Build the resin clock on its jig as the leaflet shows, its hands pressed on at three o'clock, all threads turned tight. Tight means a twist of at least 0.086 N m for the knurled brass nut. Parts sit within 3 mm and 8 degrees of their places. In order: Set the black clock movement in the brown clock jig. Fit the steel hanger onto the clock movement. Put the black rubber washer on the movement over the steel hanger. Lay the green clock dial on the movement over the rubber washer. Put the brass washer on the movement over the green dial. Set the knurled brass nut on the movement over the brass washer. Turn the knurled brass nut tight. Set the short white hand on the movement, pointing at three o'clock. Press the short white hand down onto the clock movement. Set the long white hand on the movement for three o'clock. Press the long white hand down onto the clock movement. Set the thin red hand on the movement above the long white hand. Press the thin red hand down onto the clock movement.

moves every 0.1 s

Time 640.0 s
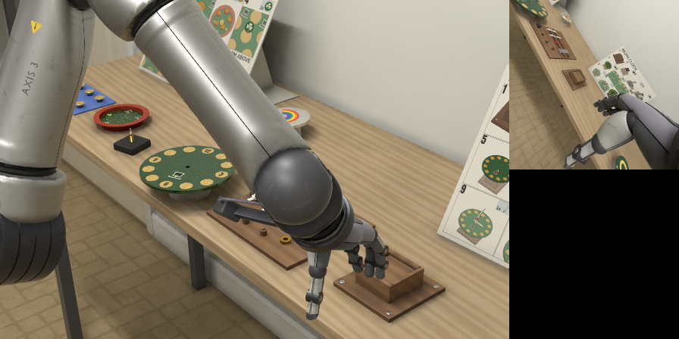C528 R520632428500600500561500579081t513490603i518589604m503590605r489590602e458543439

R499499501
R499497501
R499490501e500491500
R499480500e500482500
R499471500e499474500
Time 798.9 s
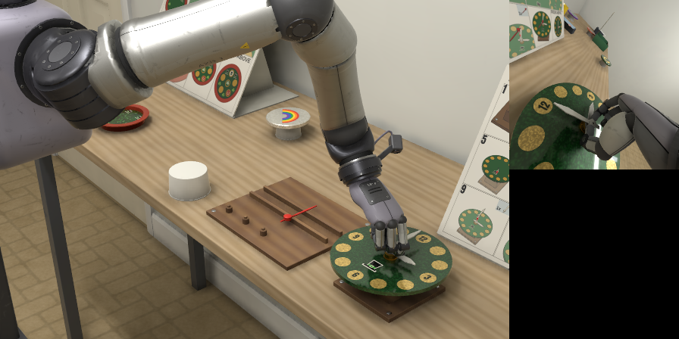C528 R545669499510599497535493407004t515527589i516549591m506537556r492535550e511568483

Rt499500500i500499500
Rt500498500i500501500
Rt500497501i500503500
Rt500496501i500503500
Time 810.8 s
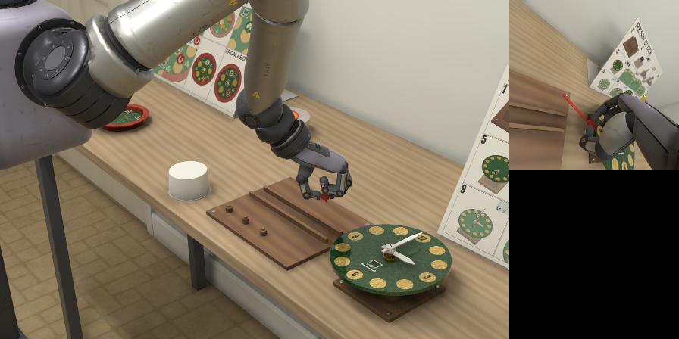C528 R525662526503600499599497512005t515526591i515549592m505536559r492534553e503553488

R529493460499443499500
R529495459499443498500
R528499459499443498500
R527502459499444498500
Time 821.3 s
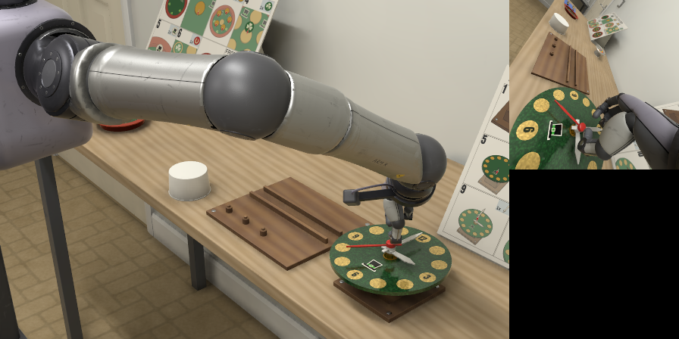C528 R546660500500600504502496600017t514519591i514560592m505536563r492534555e496579440

R491469499t498481507i498520507
R484465497499500500500e489454507
R475463494i500505503e487431522
R469463491498500500500t500497502e484419538
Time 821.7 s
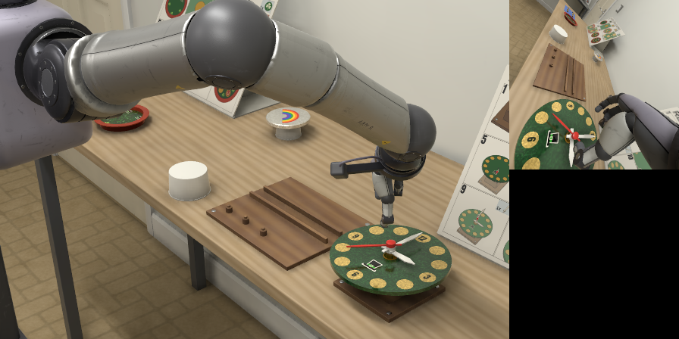C528 R540649499500600504502496600041t513503598i513576599m505536563r492534555e493566442

R467467490498501500500e482425544
R467471490498501500500e480438545
R470476491e481452540
R474481492499501500500e483464535
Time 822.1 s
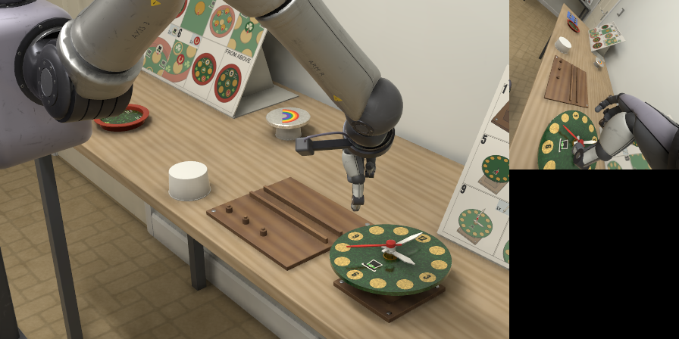C528 R530640495500600501502499600041t513502599i513576599m505536563r492534555e486543455

R478485494e486474529
R481488496499500500500e488481524
R485491497e491487517
R490494498e494491512
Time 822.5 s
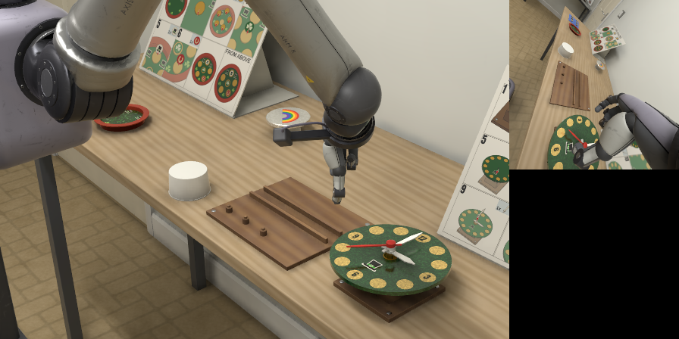C528 R524636493501600501503499600041t513502599i513576599m505536563r492534555e480535464

R494497499e497496507
R497499500499500501500e500498503
Re500500501
hold
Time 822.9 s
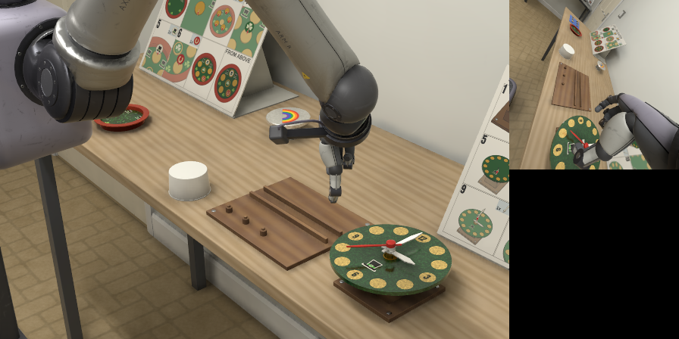C528 R523636492500600500503500600041t513502599i513576599m505536563r492534555e480534465

hold
hold
hold
hold
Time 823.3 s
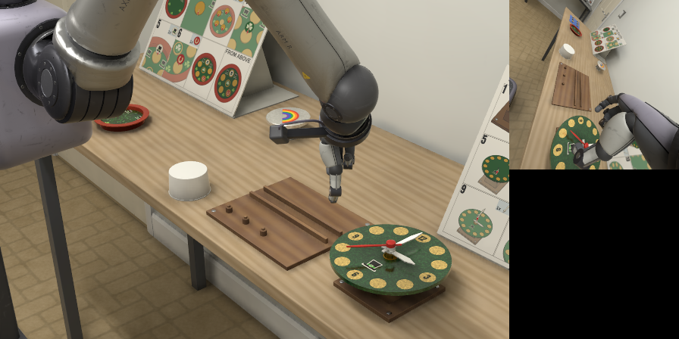C528 R523636492500600500503500600041t513502599i513576599m505536563r492534555e480534466

hold
hold
hold
